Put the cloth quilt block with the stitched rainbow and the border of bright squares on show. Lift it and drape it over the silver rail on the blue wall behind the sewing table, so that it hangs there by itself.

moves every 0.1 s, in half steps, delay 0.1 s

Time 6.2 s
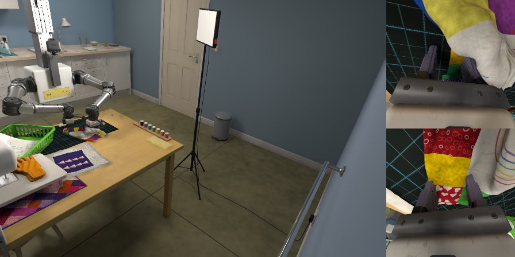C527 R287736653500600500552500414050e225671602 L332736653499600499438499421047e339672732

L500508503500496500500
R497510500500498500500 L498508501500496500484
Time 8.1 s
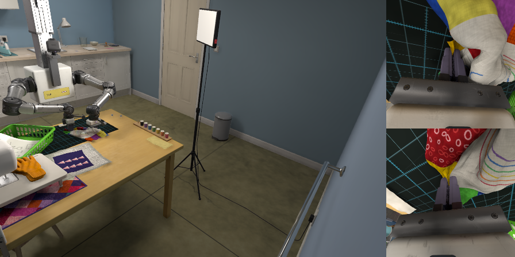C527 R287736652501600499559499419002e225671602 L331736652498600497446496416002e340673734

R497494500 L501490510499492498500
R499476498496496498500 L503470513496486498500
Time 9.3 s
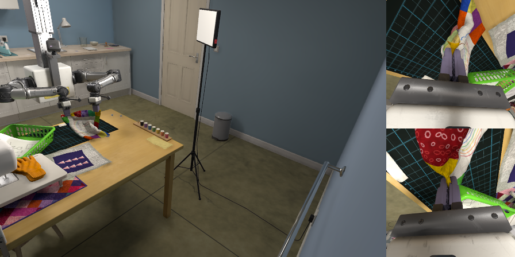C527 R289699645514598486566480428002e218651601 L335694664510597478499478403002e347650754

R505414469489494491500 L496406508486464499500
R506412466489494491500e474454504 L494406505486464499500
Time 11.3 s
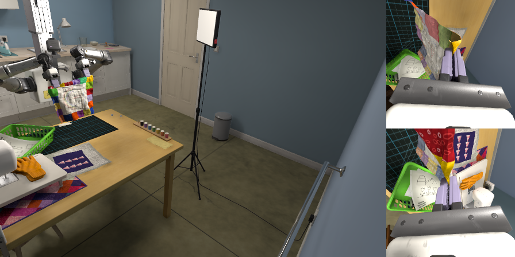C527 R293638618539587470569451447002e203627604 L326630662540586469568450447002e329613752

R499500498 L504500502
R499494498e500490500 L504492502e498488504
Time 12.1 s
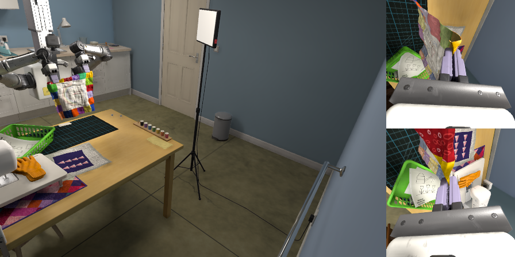C527 R293628618539587470569451447002e203617605 L326620662540586469568450447002e329602752

R499450498e501454502 L504448502e498454501
R499454498e501454502 L503452503e498456501
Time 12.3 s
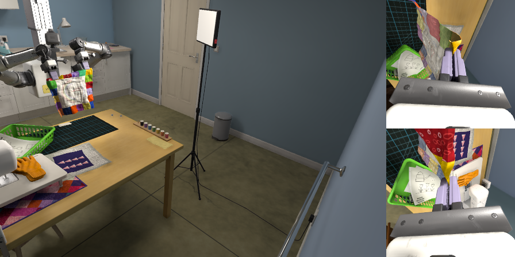C527 R293624618539587470569451447002e203614605 L326615662540587469568450447002e329600752

R500458497e500456500 L503456503e501458502
R500460497e500458500 L503460503e501458502
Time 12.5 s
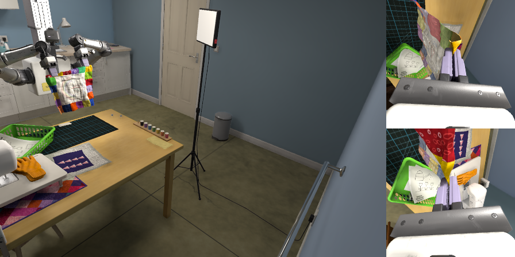C527 R293619618539587470569451447002e203610605 L326610662540587469568450447002e328595752

R499464498e499460498 L504462502e501460502
R499462498e499460498 L504460502e501460502
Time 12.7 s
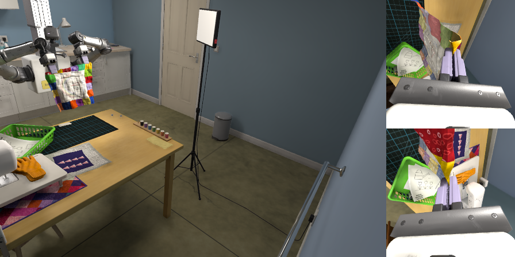C527 R293614618539587470569451447002e203605605 L326606662540587469568450447002e328591752

R499462498e499458498 L504460502e501458502
R499460498e500458500 L504458502e501456502
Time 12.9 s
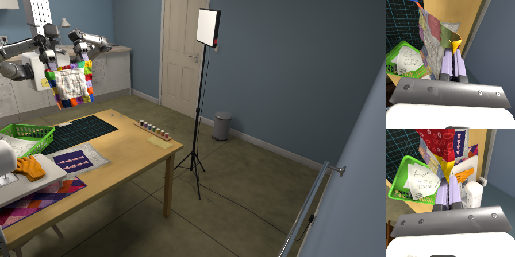C527 R293610618539587470569451447002e203601605 L326601662540587469568450447002e328586752

R499462498e499458498 L504460502e501458502
R499460498e500458500 L503458503e501458502
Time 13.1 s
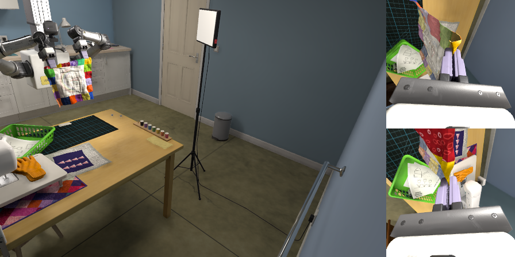C527 R293606618539587470569451447002e203596605 L326597662540587469568450447002e328582752

R500460497e500458500 L503460503e501458502
R500462497e500458500 L504460502e501458502
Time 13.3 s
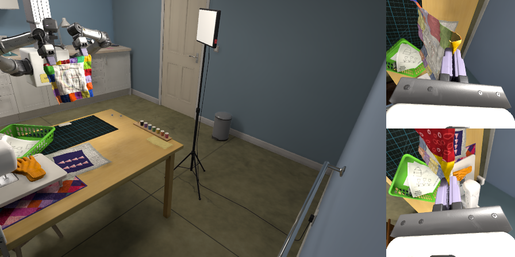C527 R293601618539587470569451447002e203592605 L326593662540587469568450447002e328577752

R499464498e499458498 L504460502e501458502
R499460498e500458500 L504456502e501458502
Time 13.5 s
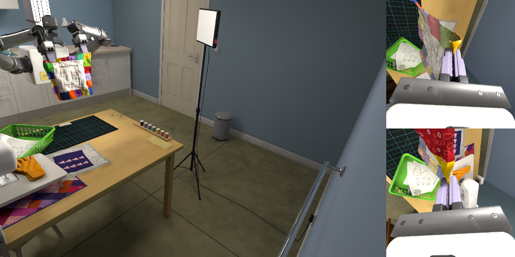C527 R293597618539587470569451447002e203587605 L326588662540587469568450447002e328573752

R499458498e500458500 L503458503e501458502
R499460498e500458500 L504460502e501458502
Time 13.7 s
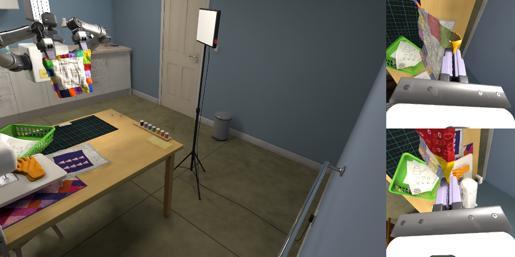C527 R293592618539587470569451447002e203583605 L326583662540587469568450447002e328568752

R499464498e499460498 L504462502e501458502
R500462497e500458500 L503458500e501458502
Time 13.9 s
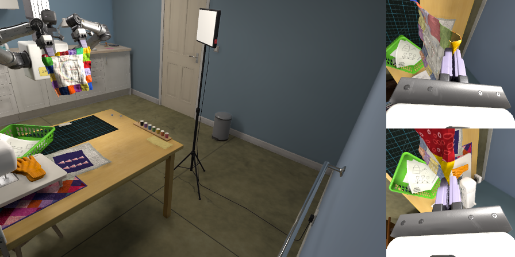C527 R293588618539587470569451447002e203578605 L326579662540587469568450447002e328564752

R500462497e500458500 L501460502e501458502
R499460498e500458500 L503460503e501458502
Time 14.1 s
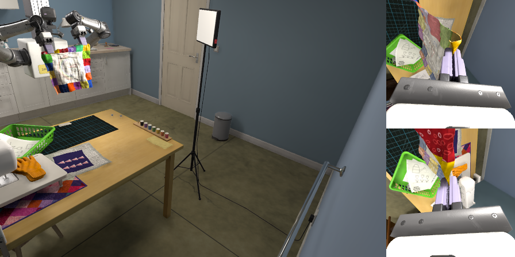C527 R293584618539587470569451447002e203574605 L326575662540587469568450447002e328559752

R499462498e499460498 L503462503e503460503
R499462498e499458498 L504460502e503458503
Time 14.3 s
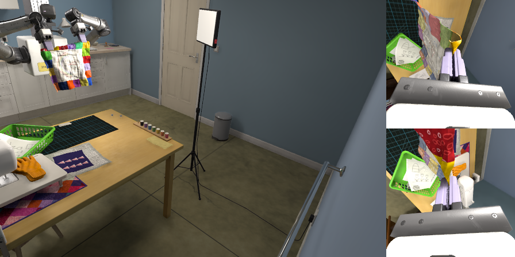C527 R293579618539587470569451447002e203570605 L326571662540587469568450447002e328555752

R499460498e500456500 L504458502e501456502
R499456498e500456500 L504454502e501456502
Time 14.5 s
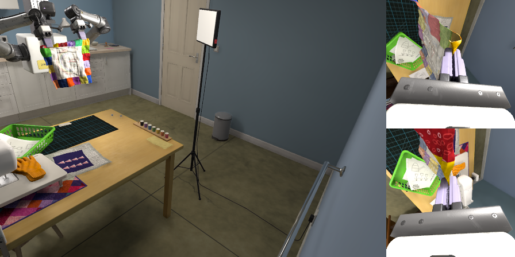C527 R293575618539587470569451447002e203565605 L326566662540587469568450447002e329551752

R499456498e500456500 L504454502e501456502
R500460497e500456500 L504458502e501458502
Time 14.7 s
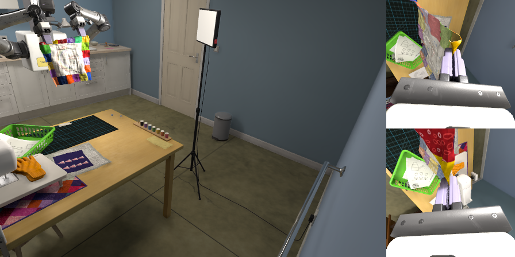C527 R293570618539587470569451447002e203560605 L326561662540587469568450447002e328546752

R500462497e500458500 L503460503e501458502
R499462498e500458500 L503462503e503458503
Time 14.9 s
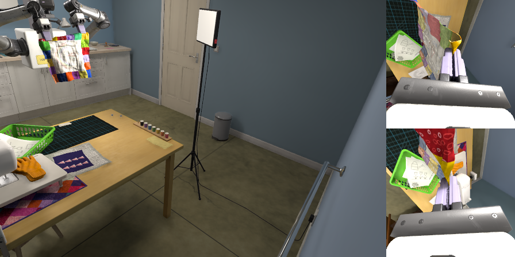C527 R293565618539587470569451447002e203556605 L326557662540587469568450447002e328541752

R499460498e499458498 L504460502e503458503
R499464498e499458498 L504462502e503458503
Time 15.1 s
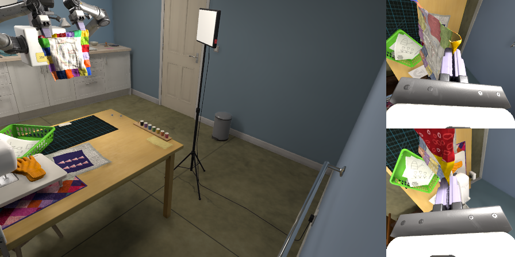C527 R293561618539587470569451447002e203551605 L326552662540586469568450447002e329537752

R499470498e497462497 L504466502e504460502
R499478498e497468497 L504476502e505468503
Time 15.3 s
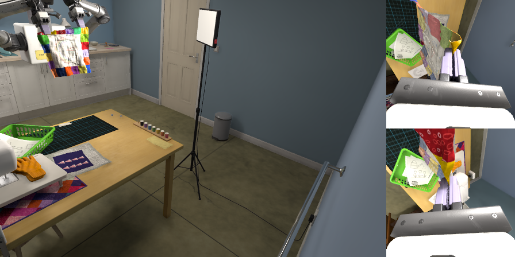C527 R293557618539587470569451447002e203547605 L326548662540586469568450447002e329532752

R499486498e499480498 L504484502e503480503
R499494498e500490500 L503492503e501490502
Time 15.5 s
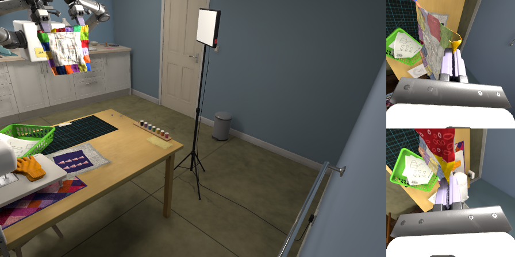C527 R293554618539587470569451447002e203543605 L326546662540586469568450447002e329528752

hold
hold
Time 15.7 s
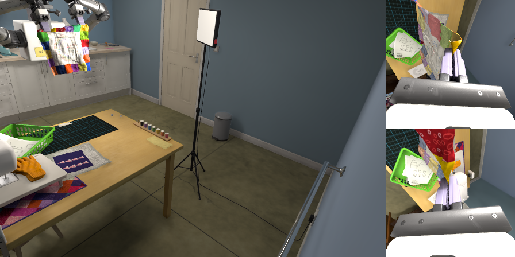C527 R293554618539587470569451447002e203542605 L326545662540586469568450447002e329527752

L504502502
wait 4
B501500500
B504500500
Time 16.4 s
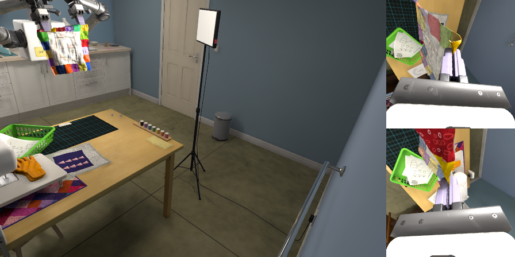C527 R293554618539587470569451447002e203542605 L326545662540586469568450447002e329527752

B508500500
B512500500
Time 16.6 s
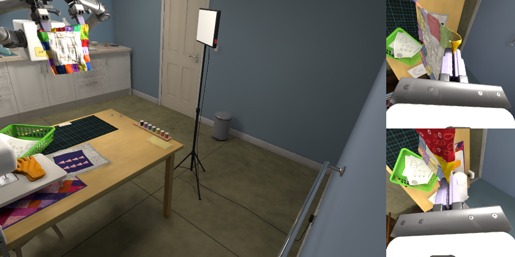C527 R293554618539587471569451447002e204542604 L327545662540586469568450447002e330527751

B515500500
B519500500
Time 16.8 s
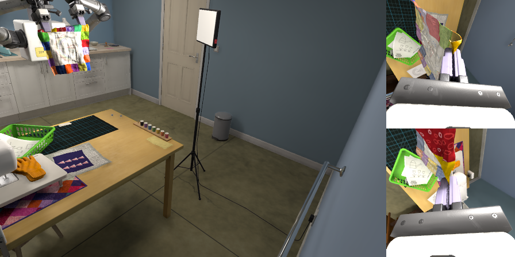C527 R296554616539587470569451447002e207542602 L329545660540586469568450447002e333527749

B522500500
B526500500
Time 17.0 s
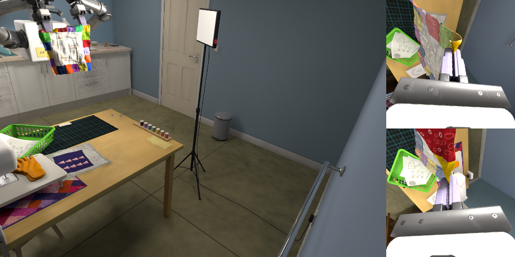C527 R298554614539587471569451447002e208542600 L331545658540586469568450447002e334527748

B529500500
B533500500
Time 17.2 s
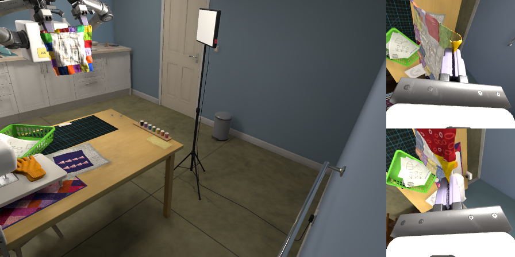C527 R302554611539587470569451447002e212542597 L335545655540586469568450447002e338527745

B536500499
B539500499
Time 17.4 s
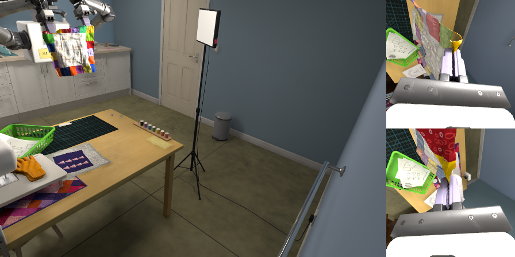C527 R307554607539587470569451447002e217542593 L340545651540586469568450447002e344527741

B542500500
R499502498 B545500500
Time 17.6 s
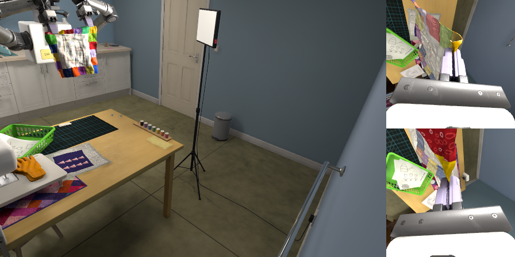C527 R313554602539587470569451446002e224542588 L347545646540586469568450447002e350527736

B548500500
B551500500
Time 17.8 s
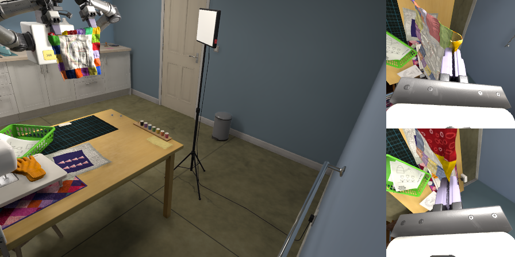C527 R321554596539587470569451446002e231542583 L354545640540586469568450447002e357527730

B554500500
B557500499
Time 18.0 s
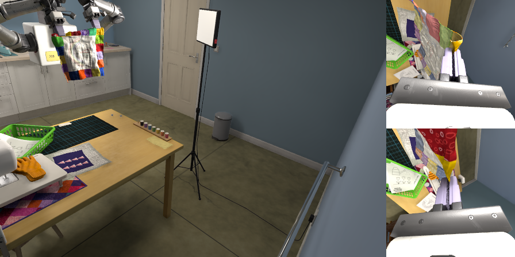C527 R329554590539587470569451446002e239542576 L362545634540586469568450447002e365527723

B559500499
B562500500
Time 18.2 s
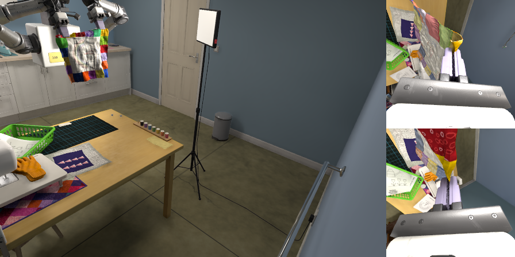C527 R340554580539587470569451446002e253542565 L374545624540586469568450447002e380527712

B564500500
B566501500
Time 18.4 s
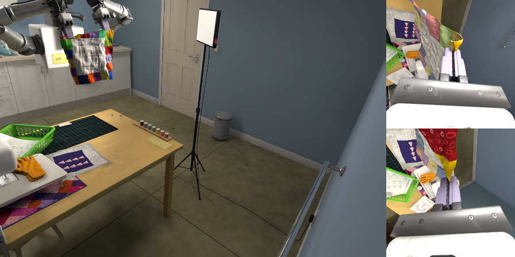C527 R348554574539587470569451446002e258542561 L381545618540586469568450447002e385527708

B568501499
B569500500
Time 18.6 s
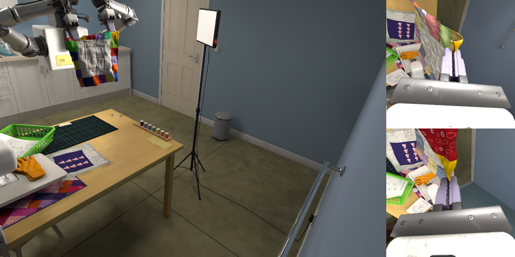C527 R359554566539587470569451446002e269542553 L392545610540586469568450447002e396527700

B571500500
B573500500
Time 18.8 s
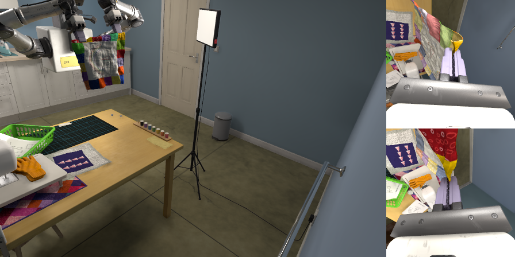C527 R370554557539587470569451446002e280542544 L403545601540586469568450447002e407527691

B575500499
B576500499
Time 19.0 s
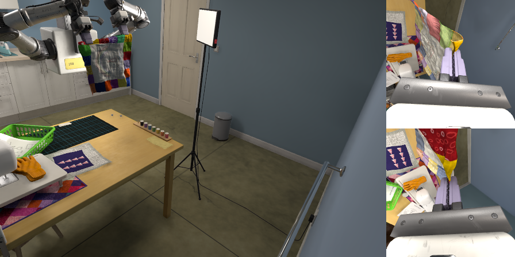C527 R382554548539587470569451446002e292542534 L415545592540586469568450447002e419527682

B577501499
B578501500
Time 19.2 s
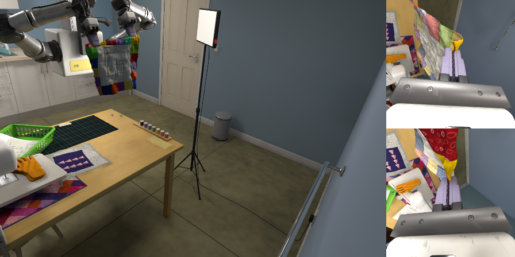C527 R394554538539587470569451446002e305542525 L428545582540586469568450447002e431527671

B578500500
B579500500
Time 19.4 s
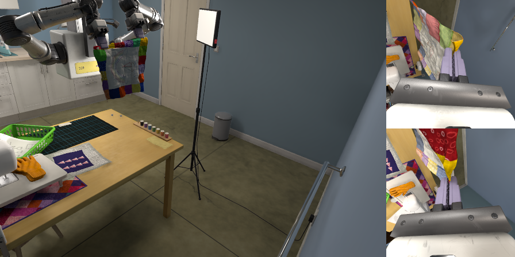C527 R407554528539587470569451446002e317542515 L441545572540586469568450447002e444527662

B579501499
B581501499
